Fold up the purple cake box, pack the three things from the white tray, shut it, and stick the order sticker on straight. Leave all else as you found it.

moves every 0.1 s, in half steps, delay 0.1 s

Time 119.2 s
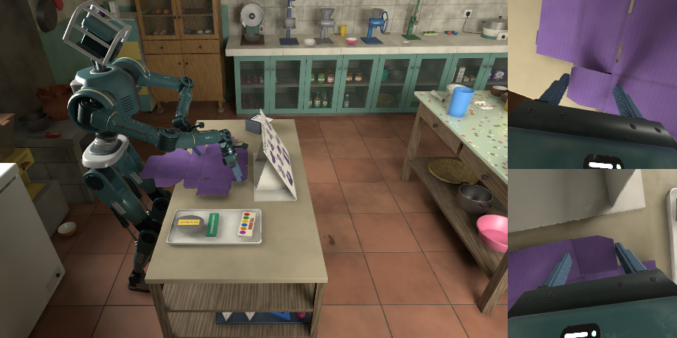C534 R478742588534587464497463407077e407672558 L422743663535587533500536407078e401673719

R496506520460500504493 L501502484540504502492e536506411
R496506520462500505500 L502504482536504501500e536492411
R495506524467498504535 L502506480533504500534e532486411
R490498520481498502500 L509496485518504502500e524474442
R481486515501498504500 L516484489500504502500e518460481
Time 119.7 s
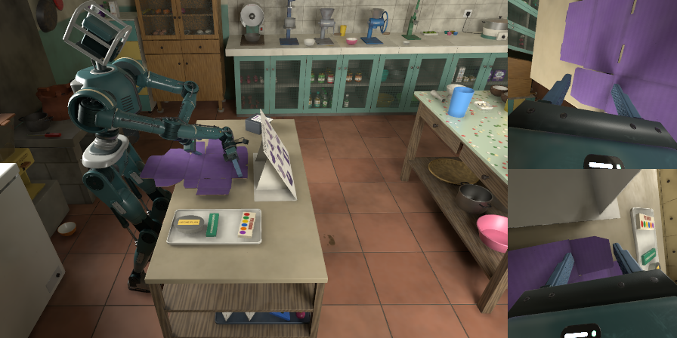C534 R478739590533568434497431427078e405672584 L422740661536568564500568427079e411672696

R475480515511498504500 L525476487488502500500e516450501
R476470505512500502500 L526468493488500500500e515442509
R472462496512500500500 L530464504488500500500e508446520
R452468495518500502500 L546470505480500500500e500452539
R434478493524502501500 L564476505473500501500
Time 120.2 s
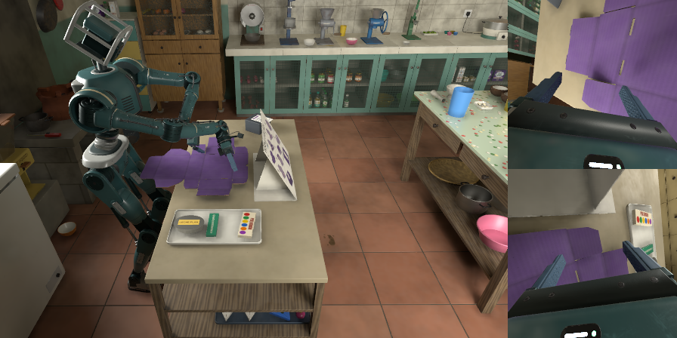C534 R471731591533574441498438421106e409667570 L429732660536574557498561421106e415659695

R422484491529502500500 L578484506471500500500
R408492492535500501500 L593492506465500501500
R398500492536500501500e469506390 L601498506461500500500
R398508492539502500500e461510400 L601504506461500500500
R399516494539502500500e451520407 L599514506461500500500
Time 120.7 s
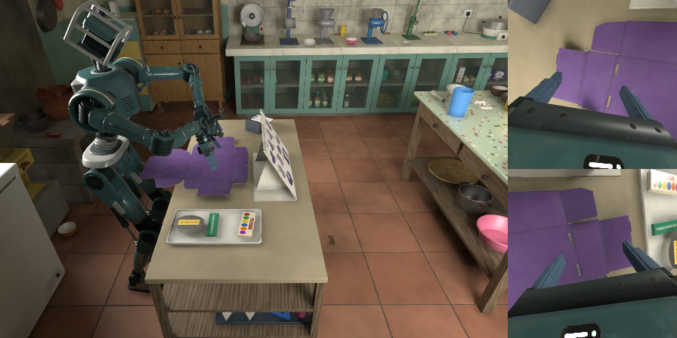C534 R450728590534587464498462408106e406666541 L450729662535587534498537407106e412652710

R399524494538502502500e444524413 L599524506461500500500
R405542493536502501500 L591542504463500501500
R420560494533500500500 L579558504465500499500
R442566496524500501500 L557566501474502499500
R470558498514500501500 L529560500486502499500
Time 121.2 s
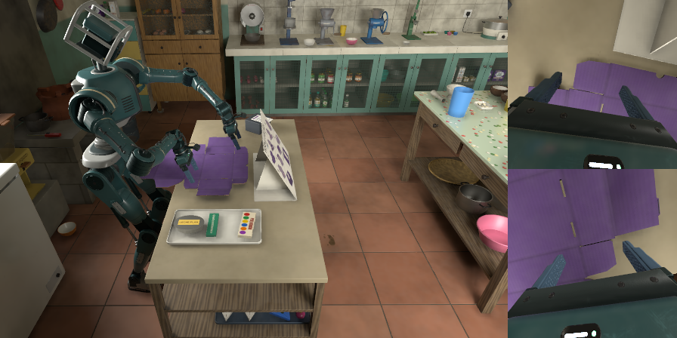C534 R423739588534594497498498400106e390673519 L477739664534594500498501400106e409659713

R488544500506500499500 L509546498494500499500
R496534499502500500495 L500536498496500499494
R500522502 L498524498
R500522502500500502482 L499518496500500500485
R501524504 L498520489
